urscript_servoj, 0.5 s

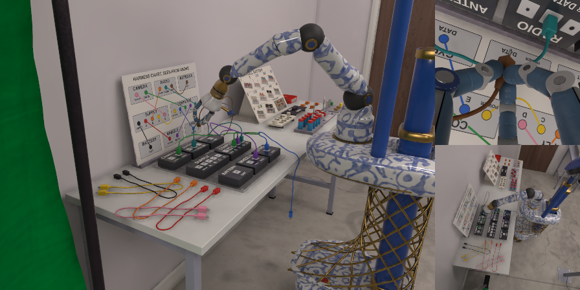R joints -58 43 -39 90 13 26 -56, 634 260 945, 56 -3 -83, 16 99 7, 6, tips 0 -13 146, 4 2 143, -13 8 146. Torso joints 509. Base. Camera -192 1474 1375, 49 -80 -34, -85 -52 0
servoj([-1.0108, 0.7433, -0.6805, 1.5734, 0.2260, 0.4554, -0.9839])
rq_move(244)
set_thumb([0.000, -0.013, 0.146])
set_index([0.004, 0.002, 0.143])
set_middle([-0.013, 0.008, 0.146])
set_torso([0.509])
set_base([0.000, 0.000, 0.0000])

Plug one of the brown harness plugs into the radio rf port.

servoj([-1.0755, 0.8930, -0.7107, 1.5680, 0.1746, 0.3784, -0.9247])
rq_move(255)
set_thumb([0.000, -0.002, 0.141])
set_index([-0.003, -0.001, 0.139])
set_middle([0.002, -0.001, 0.137])
set_base([0.000, 0.000, 0.0001])
